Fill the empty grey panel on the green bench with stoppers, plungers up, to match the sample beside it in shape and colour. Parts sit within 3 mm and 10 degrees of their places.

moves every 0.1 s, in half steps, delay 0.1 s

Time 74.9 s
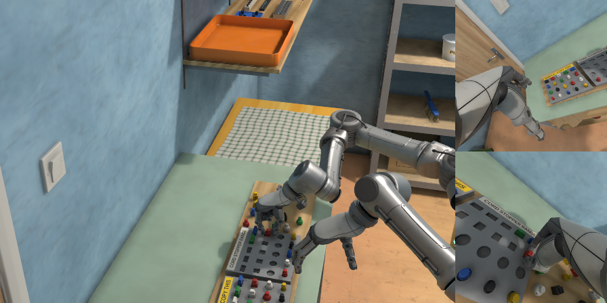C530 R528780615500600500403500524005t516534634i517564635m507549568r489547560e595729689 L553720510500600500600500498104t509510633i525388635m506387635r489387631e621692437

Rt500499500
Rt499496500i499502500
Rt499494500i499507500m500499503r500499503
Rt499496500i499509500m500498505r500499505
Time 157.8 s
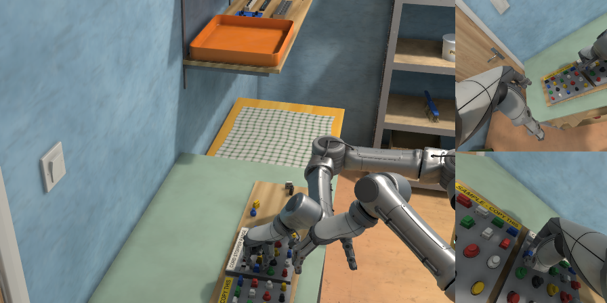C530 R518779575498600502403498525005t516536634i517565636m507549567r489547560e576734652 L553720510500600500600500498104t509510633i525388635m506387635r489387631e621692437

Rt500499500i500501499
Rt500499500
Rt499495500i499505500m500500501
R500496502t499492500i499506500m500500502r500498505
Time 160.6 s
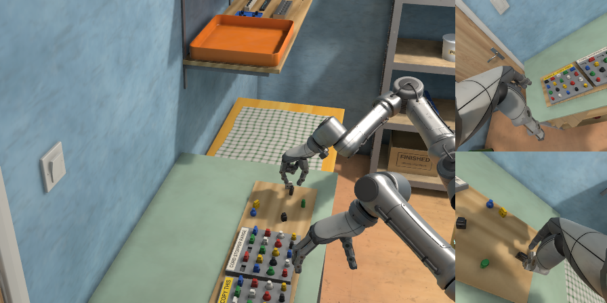C530 R553775679500600500404500530014t515529634i516572635m507546580r489543571e652714721 L553720510500600500600500498104t509510633i525388635m506387635r489387631e621692437

hold
R502498498
hold
R503498494
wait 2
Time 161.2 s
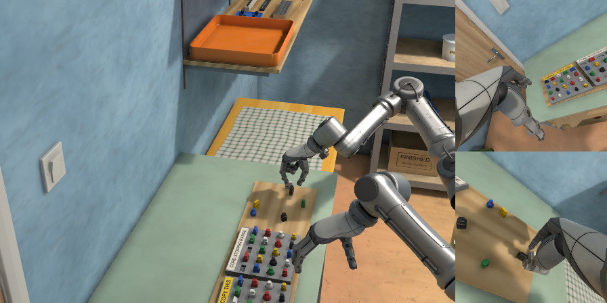C530 R553775678500600500404500530014t515529634i516572635m507546580r489543571e652714721 L553720510500600500600500498104t509510633i525388635m506387635r489387631e621692437

hold
R499520496t500502500i500497500
R497540495t500504500i500495500
R499534496t501504500
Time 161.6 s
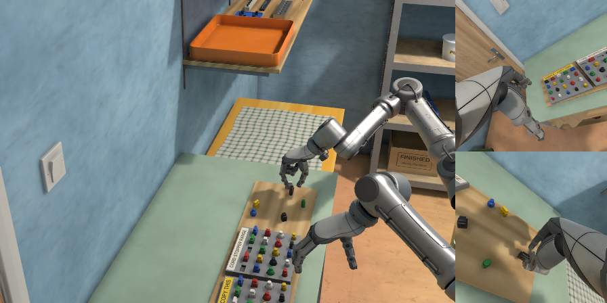C530 R553779678500600500404500530011t515531634i516570636m507547580r489543571e651716721 L553720510500600500600500498104t509510633i525388635m506387635r489387631e621692437

Rt501504500i501494500
Rt501504500i501495500
Ri501495500
R502498500t500503500i500495500
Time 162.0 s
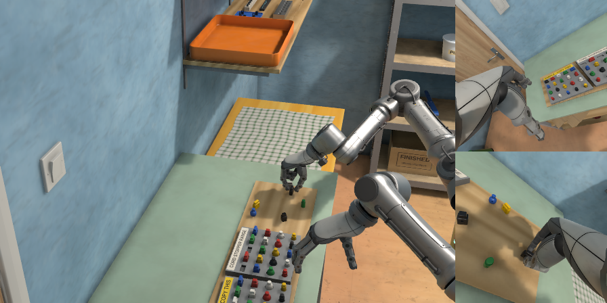C530 R553781677500600500404500530003t516536634i517564636m507547580r489543571e650717721 L553720510500600500600500498104t509510633i525388635m506387635r489387631e621692437

Rt500503500i500495500
R502490500t500501500i500499499
R502480500t500503499i501495498m500500499
R502458498t501508498i502492497m500500497r500500498
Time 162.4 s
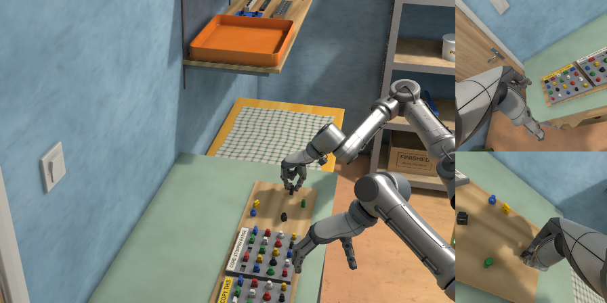C530 R553779678500600500404500530002t516536634i517562635m507547580r489543571e651716721 L553720510500600500600500498104t509510633i525388635m506387635r489387631e621692437

R501442496t501512496i502489496m500500496r500500497
R495444483t501511497r500500497
R484462461t501511497m500500497r500500497
R468482424t501511497i501490497m500500497r500500497
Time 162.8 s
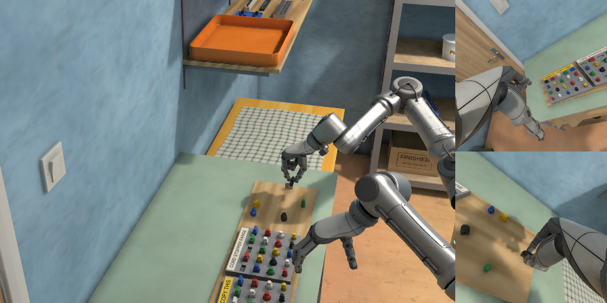C530 R551769674500600500404500530000t516537634i518560635m507547576r489544567e648714720 L553720510500600500600500498104t509510633i525388635m506387635r489387631e621692437

R453494393t501511497m500500497r500500497e383536471
R447498376500498500500t501511497m500500497r500501497e369536456
R448498372t501511496m500500497r500501497e368534442
R450498372500496500500t501511496m500500497r500501497e373536433
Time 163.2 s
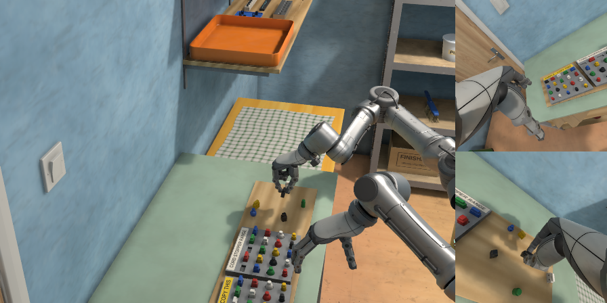C530 R540769650500600500404500529000t516537634i517560635m507547572r489544564e623721712 L552720510500600500600500498104t509510633i525388635m506387635r489387631e621692437

R448498374t501511496m500500497r500501497e377526419
R447498376t501511497m500500497
R447500376500498502500t501511497m500501497r500501499
R447502376t501511497r500501499
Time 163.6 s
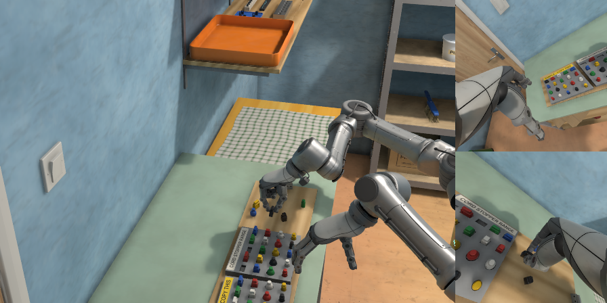C530 R529769624501600500404501527001t516537634i517561635m507548569r489546561e600726694 L553720510500600500600500498104t509510633i525388635m506387635r489387631e621692437

R447502376500496502500t501511496m500501499
R447502376t501511496e423504386
R449504376500498502500t501511496
R449504376500498502500t501511497
